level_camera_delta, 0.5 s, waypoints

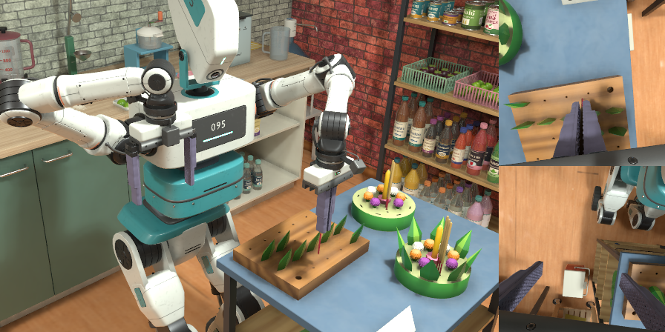R -170 646 1129, 0 100 0, 75 0 66, 128. L 198 760 1169, 0 100 0, -72 0 -70, 5. Base. Camera 1752, 1 46 89, 100 -3 0

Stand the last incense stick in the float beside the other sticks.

R500500500 L626472639499563500495 B500500500
